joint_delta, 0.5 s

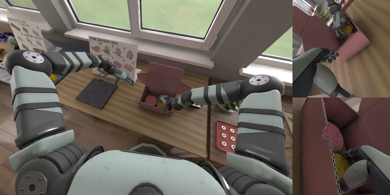R joints 103 25 43 114 21 33 -46, 467 -67 26, 1 1 -100, 87 49 1, 81, tips 12 -13 102, 18 89 104, 3 92 104, -11 90 102. L joints 118 35 27 80 3 -50 -105, 538 216 130, 1 -4 -100, -4 100 -4, 81, tips 13 20 98, 17 -98 99, 3 -99 100, -10 -99 97. Torso joints 683. Base. Head 7 58. Camera 123 10 661, 52 7 -85, 12 -99 0

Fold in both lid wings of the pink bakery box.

R499500499500499500499500t499492495i500511494m500506496r500509494 L500500500500500500500500t500500500i500500500m500500500r500500500 B500500500
